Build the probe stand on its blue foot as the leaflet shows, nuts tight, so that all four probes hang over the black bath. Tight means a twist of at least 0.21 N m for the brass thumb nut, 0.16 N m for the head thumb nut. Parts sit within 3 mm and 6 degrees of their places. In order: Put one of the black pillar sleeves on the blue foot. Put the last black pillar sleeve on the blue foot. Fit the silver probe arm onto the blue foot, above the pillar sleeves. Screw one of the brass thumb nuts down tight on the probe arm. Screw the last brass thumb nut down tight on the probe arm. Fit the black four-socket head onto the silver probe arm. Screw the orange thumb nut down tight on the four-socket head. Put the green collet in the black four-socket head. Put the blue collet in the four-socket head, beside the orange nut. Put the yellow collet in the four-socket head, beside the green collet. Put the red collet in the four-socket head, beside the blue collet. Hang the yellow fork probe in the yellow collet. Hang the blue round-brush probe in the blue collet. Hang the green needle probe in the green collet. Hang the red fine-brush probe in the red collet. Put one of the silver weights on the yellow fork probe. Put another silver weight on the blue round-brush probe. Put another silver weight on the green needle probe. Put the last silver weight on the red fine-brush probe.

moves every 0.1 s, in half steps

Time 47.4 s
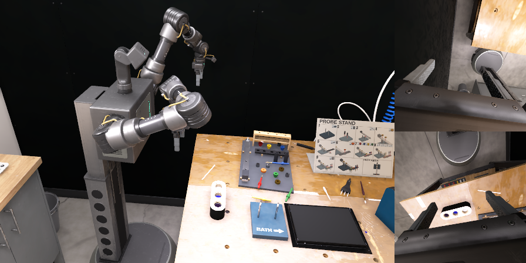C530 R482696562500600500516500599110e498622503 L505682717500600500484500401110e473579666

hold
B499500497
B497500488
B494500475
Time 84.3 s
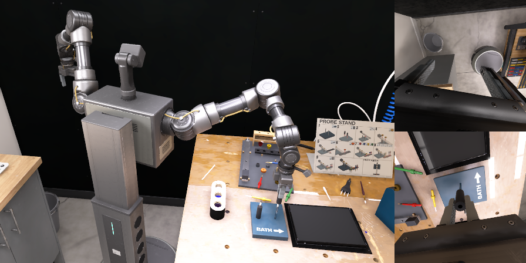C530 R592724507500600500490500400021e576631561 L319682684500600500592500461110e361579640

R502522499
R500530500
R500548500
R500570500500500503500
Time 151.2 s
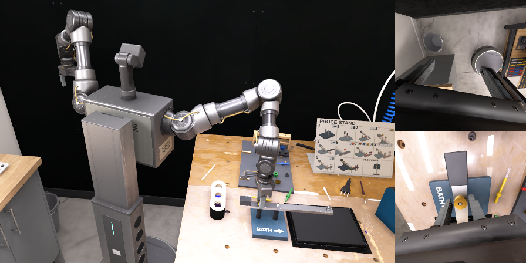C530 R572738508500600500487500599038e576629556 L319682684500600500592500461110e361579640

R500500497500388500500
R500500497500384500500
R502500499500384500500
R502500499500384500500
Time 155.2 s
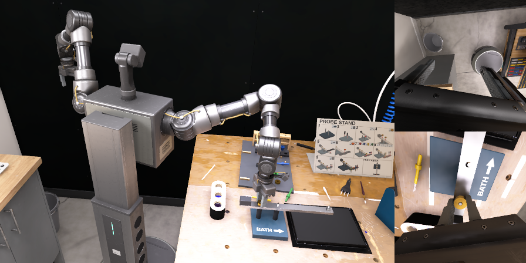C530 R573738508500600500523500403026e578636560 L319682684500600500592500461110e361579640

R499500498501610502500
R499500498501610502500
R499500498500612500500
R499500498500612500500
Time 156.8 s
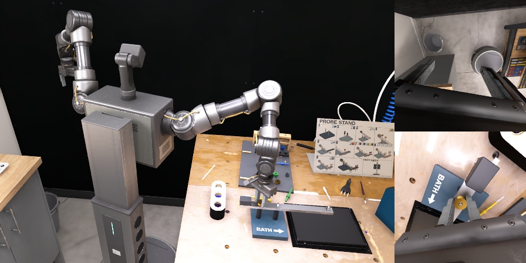C530 R572738508500600500440500580027e577630556 L319682684500600500592500461110e361579640

hold
hold
R500500500500504500504
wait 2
R500500500500528500500
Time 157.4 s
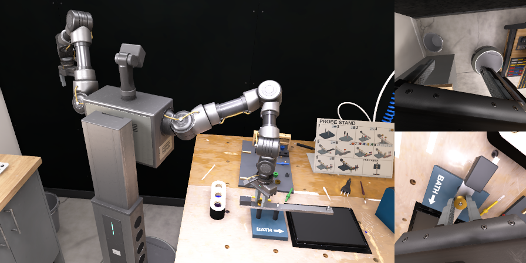C530 R572738508500600500442500581027e577630556 L319682684500600500592500461110e361579640

R501500502500550500500
R500500500500540500500
R500500500500516500490
hold
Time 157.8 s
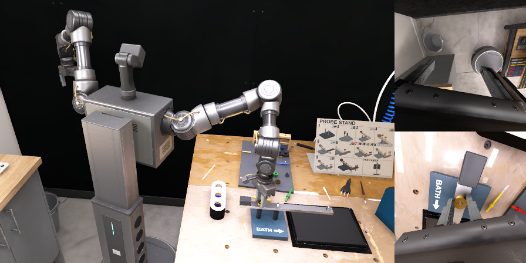C530 R572738508500600500462500592028e576630556 L319682684500600500592500461110e361579640

hold
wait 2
R500500500500502500514
R500500500500502500511
hold
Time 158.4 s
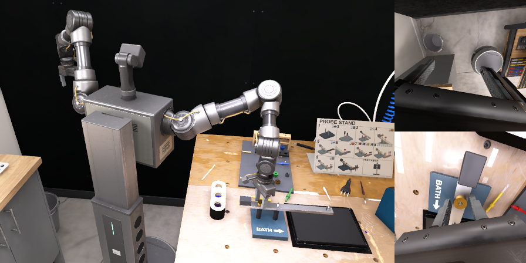C530 R572738508500600500463500593041e576630556 L319682684500600500592500461110e361579640

hold
R498490501
R500472503500498500500
R507462515500484500500
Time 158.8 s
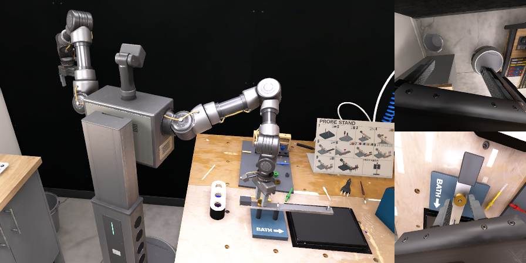C530 R572735509500600500461500592039e576628557 L319682683500600500592500461110e361579640

R517460533500458500500
R526468546500440500505
R530478553500436500500
R532488552500434500500
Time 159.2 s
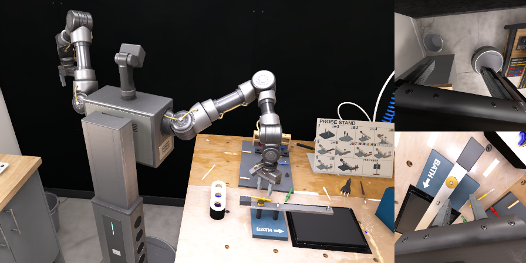C530 R578728519500600500427500568044e572624567 L319682684500600500592500461110e361579640

R529494549500430500500
R528498547500430500500
R530498551500430500500
R530498553500430500500e484498537
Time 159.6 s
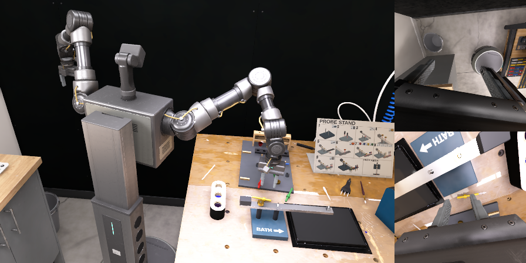C530 R583728527500600500404500530044e569624577 L319682683500600500592500461110e361579640

R530500553502430499500
R530500553502430499500
R532500552500428500500
R532500552500428500500
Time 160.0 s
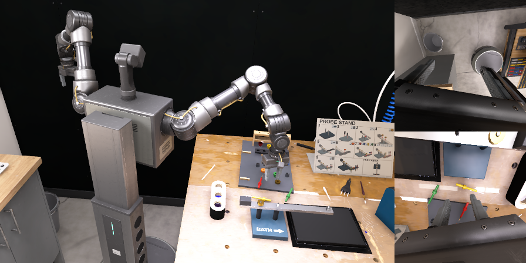C530 R590728540500600500404500472044e566625585 L319682684500600500592500461110e361579640

R530500553500430500500
R531500555500430500500
R530498553502430499500
R529500552502430499500
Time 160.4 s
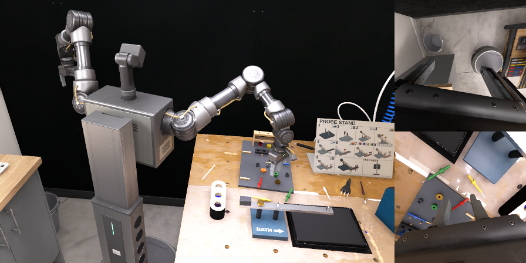C530 R597728551500600501431500428044e563627592 L319682684500600500592500461110e361579640

R529502552502430499500
R528508547499430498500
R526514546500428500500
R526532546500434500500
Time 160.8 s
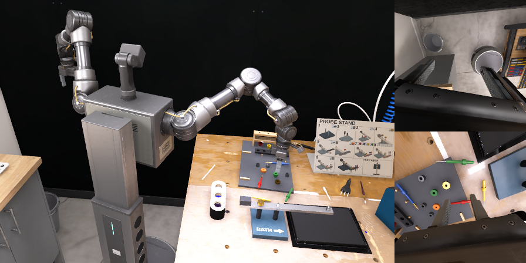C530 R603730561500600500475500403044e562632598 L319682684500600500592500461110e361579640

R529556549502440499500
R529578549502448499500
R524586540500454500500
R517578525500466500500
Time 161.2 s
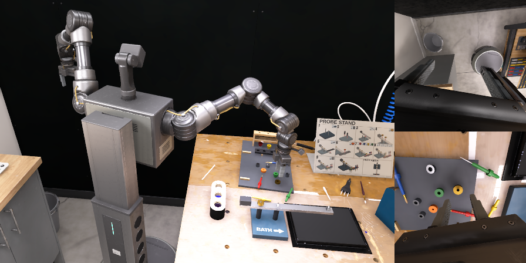C530 R608746571499600500512500401044e564645601 L319682684500600500592500461110e361579640

R508558512502482499500
R503534503
R500514500
hold
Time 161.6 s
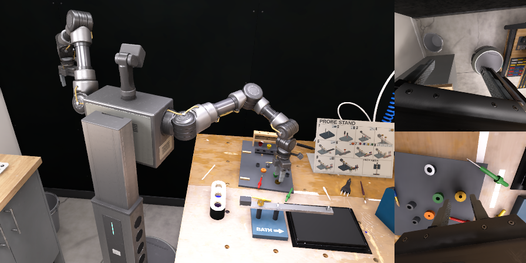C530 R609753572500600501517501401044e565652601 L319682684500600500592500461110e361579640

hold
hold
R500516500
R497532500
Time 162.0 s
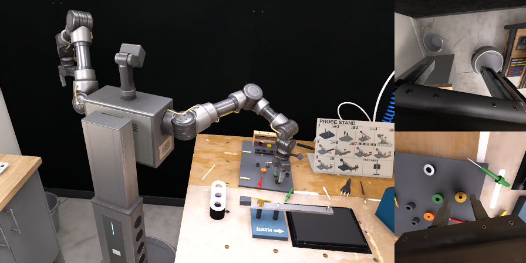C530 R609755572500600501517501401044e565653601 L319682684500600500592500461110e361579640

R497538500
R500534500
R500520500497500500500
hold
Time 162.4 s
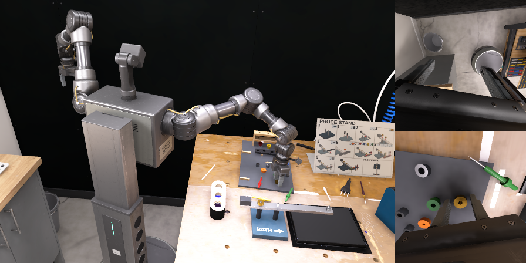C530 R608761572500600500517500401044e566658601 L319682684500600500592500461110e361579640

R500500500500500500500
R499500498500500500480
hold
hold
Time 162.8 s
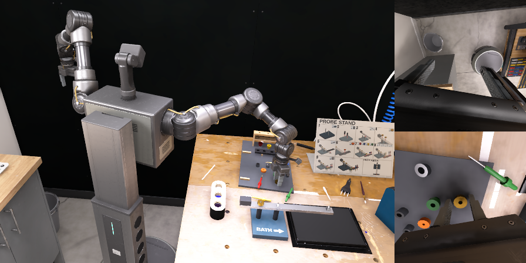C530 R608761572500600499517499401031e565658602 L319682684500600500592500461110e361579640

hold
hold
hold
R500496500502500499497
R500484500
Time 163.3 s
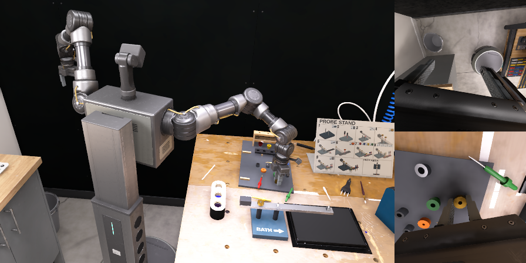C530 R608760572500600500517500401027e565658602 L319682684500600500592500461110e361579640

R500470500500500500500
R500462500
R500466500
R500480500
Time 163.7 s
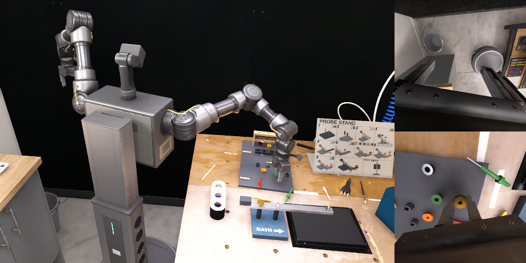C530 R608754572500600500517500401027e565653602 L319682684500600500592500461110e361579640

hold
hold
R500500500
R499498498500498500500
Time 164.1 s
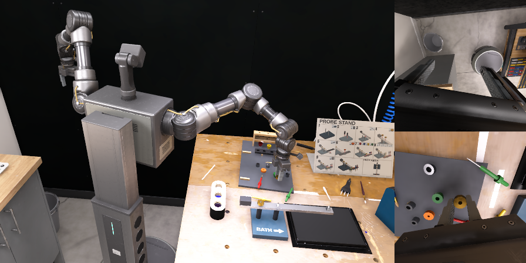C530 R609753572500600500517500401027e565653602 L319682684500600500592500461110e361579640

R495494488500490500500
R495488475500480500500
R491482455500464500500e508494488
R486476441501450502500e513496481
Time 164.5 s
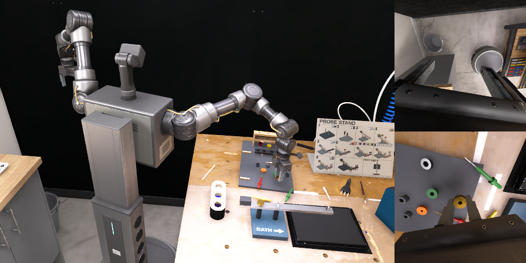C530 R607751567500600500531500405027e565652601 L319682684500600500592500461110e361579640

R484472429501440502500e516498476
R483470422500436500500e518494472
R482468421500434500500e520474462
R482466421500432500500e524472451
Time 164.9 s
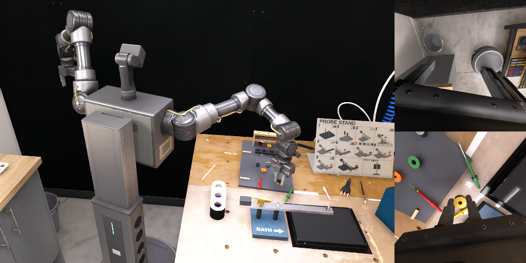C530 R604746553500600500565500424027e569650595 L319682684500600500592500461110e361579640

R482468421500432500500e521466451
R482468421500432500500e521470445
R480468422500432500500e519466442
R481466419500432500500e519474442
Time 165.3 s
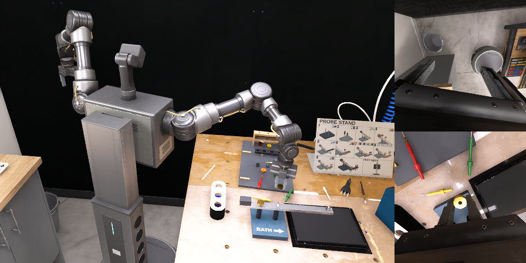C530 R600739537501600500593500464027e573643583 L319682684500600500592500461110e361579640

R482466421498432501500e516474442
R482468421498432501500e515476437
R482468421500432500500e511468436
R480468422500432500500e509472434
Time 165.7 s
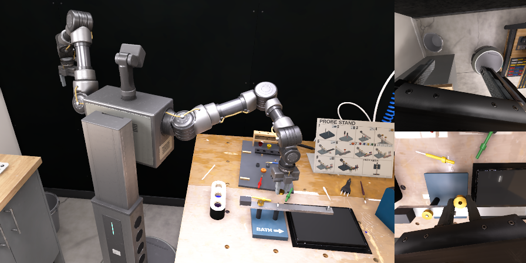C530 R596732520500600500599500513027e576637570 L319682684500600500592500461110e361579640

R483472428500438500500e506476439
R485478436500446500500e503478445
R490494458500464500500e503490461
R495510478498480501500e504504480
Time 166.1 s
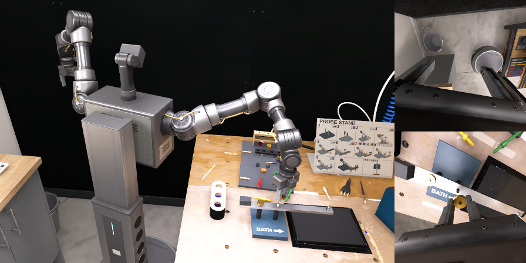C530 R593727505500600501584499554027e577633559 L319682683500600500592500461110e361579640

R499512493
hold
hold
hold
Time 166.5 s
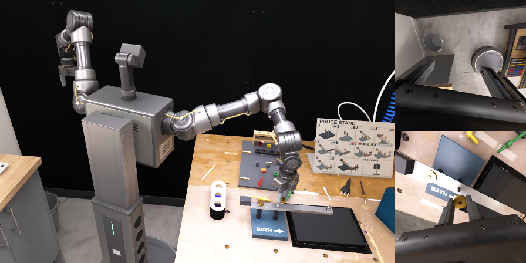C530 R593729504500600500582500557027e578634558 L319682684500600500592500461110e361579640

R495504507
R492510512
R492510515
R493508514
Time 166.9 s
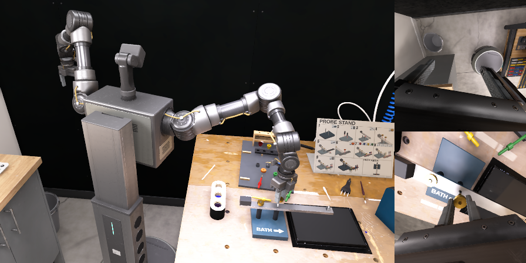C530 R592730506500600500583500556027e578635560 L319682684500600500592500461110e361579640

R494512508
R497516503502498499500
R499518498
R502520499500500500500
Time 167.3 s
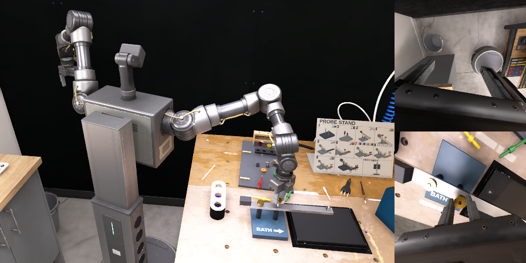C530 R591733507500600501582499557027e578636560 L319682684500600500592500461110e361579640

R500520500
R498520501
R498512501
hold
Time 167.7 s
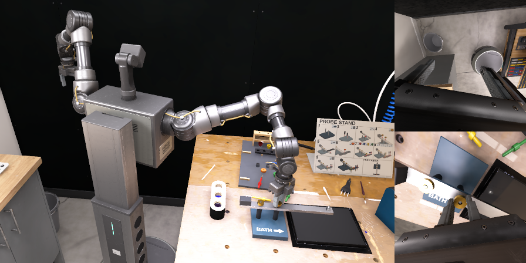C530 R591737507500600500582500557027e579638560 L319682684500600500592500461110e361579640

hold
R498502501500548500500
R500502503500594500500
R500502503501616502500
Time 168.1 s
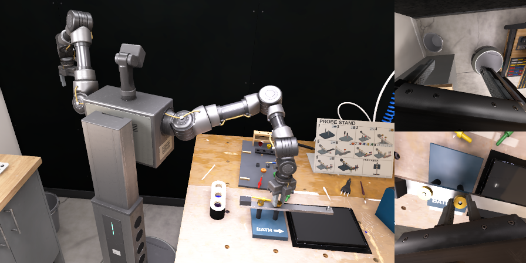C530 R591737507500600500596500528027e578637559 L319682684500600500592500461110e361579640

R500502503503616500500
R500502503500620500500e493472485
R500502503500618500500
R500502503500618500500
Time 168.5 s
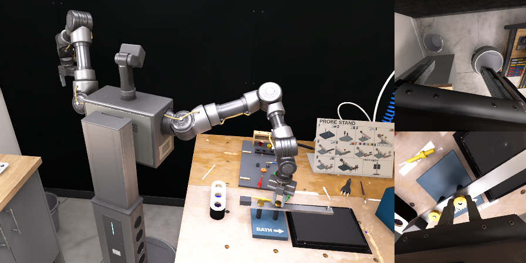C530 R591737507500600499585500447027e577632556 L319682684500600500592500461110e361579640

R501502502503618500500
R501500502503620500500
R501500502500620500500
R501500502500616500500
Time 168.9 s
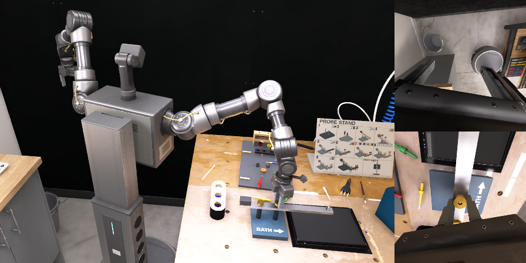C530 R591737507500600500515500401027e576628553 L319682683500600500592500461110e361579640

R501500502500616500500e492476478
R501500502500616500500
R501500502500616500500
R500500500500616500500
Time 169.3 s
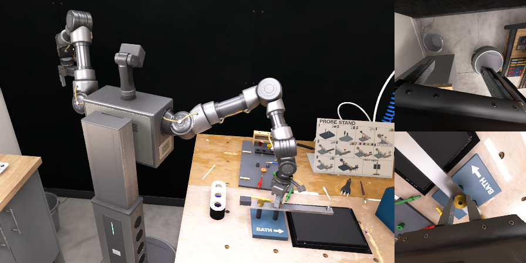C530 R591737507500600500436500423027e574624549 L319682683500600500592500461110e361579640

R500500500502616499500
R500500500500618500500
R500500500500618500500e489480472
R500500500500616500500
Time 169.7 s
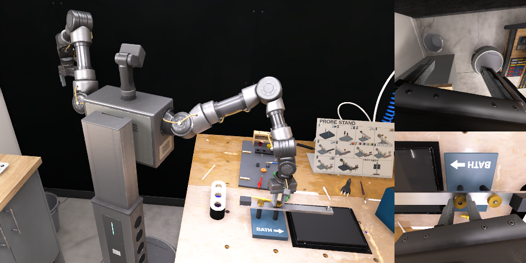C530 R591737507500600500401500486027e573620545 L319682684500600500592500461110e361579640

R500500500500618500500
R500500500501618502500
R500500500503616500500
R500500500500614500500e496496493
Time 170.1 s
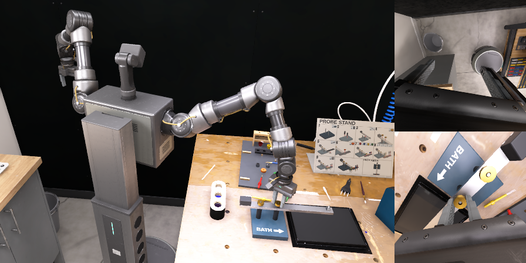C530 R591737507500600501424499565027e571617540 L319682684500600500592500461110e361579640

R498500501500610500500
R498500501500570500500
hold
hold
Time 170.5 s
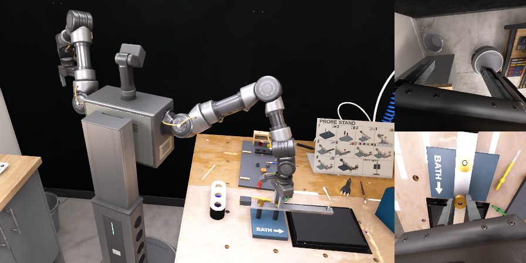C530 R591737507500600500477500597027e570616539 L319682684500600500592500461110e361579640

hold
R500500500500500500511
hold
hold
hold
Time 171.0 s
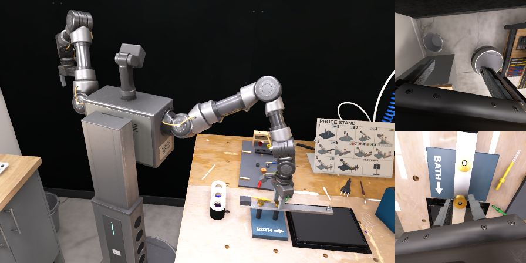C530 R591737507500600500477500597038e570616539 L319682684500600500592500461110e361579640

R500500500500476500500
R500500500500430500500
R500498500500396500500
R500498500500386500500
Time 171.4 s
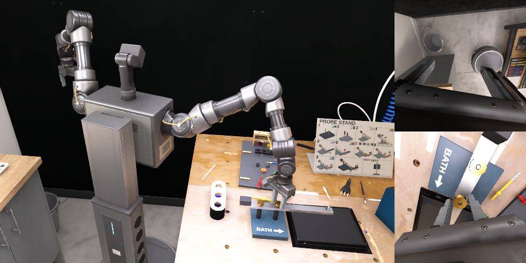C530 R591737507500600501439500579038e571618542 L319682683500600500592500461110e361579640

R500500500500382500500
R502500499500384500500
R502500499500384500500
R500500500500384500500
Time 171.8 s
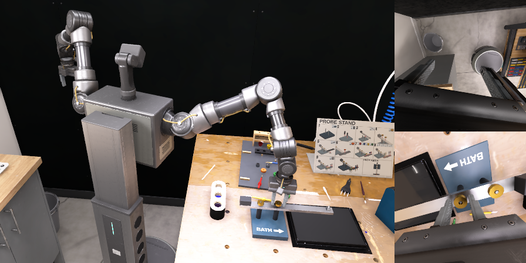C530 R591737507500600500400500506038e573622547 L319682684500600500592500461110e361579640

R500500500502384499500
R500500500502384499500
R500500500499384498500
R500500500499384498500e506516516
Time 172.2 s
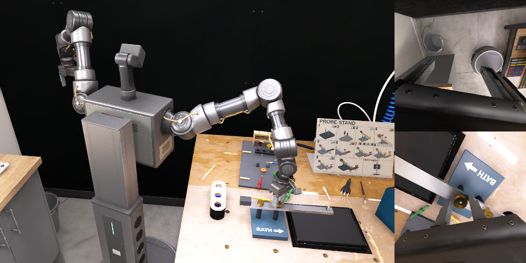C530 R591737507500600500429500429038e575626551 L319682684500600500592500461110e361579640

R498500501500384500500
R498500501500384500500
R500500500500382500500
R500500500500384500500
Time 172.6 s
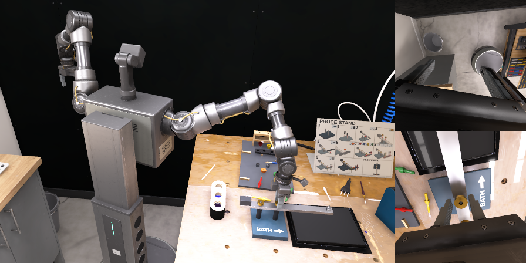C530 R591737507500600500496500400038e577630555 L319682684500600500592500461110e361579640

R500500500502386499500
R498500501502386499500
R498500501500382500500e503516510
R498500501500382500500
